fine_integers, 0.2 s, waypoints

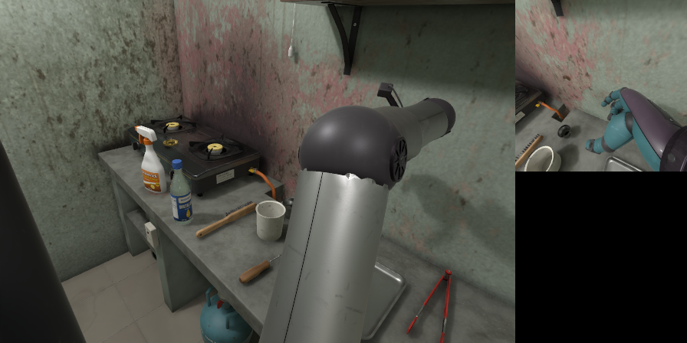R 619 406 336, -22 59 -77, 94 34 0, 50, tips 15 2 125, 16 91 125, 6 44 75, -10 40 66, -22 39 60. Base. Camera 17 -43 636, 46 76 -47, 86 -50 3
61936,40611,33576,-14490,-20762,-5162,5018,1528,224,12469,1556,9129,12501,614,4356,7453,-1007,4030,6633,-2162,3904,5986,0,0,0

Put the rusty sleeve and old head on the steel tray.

61897,40753,33543,-14493,-20772,-5147,5019,1523,225,12472,1560,9144,12500,615,4357,7463,-1010,4037,6679,-2131,3979,5942,-300,1864,35
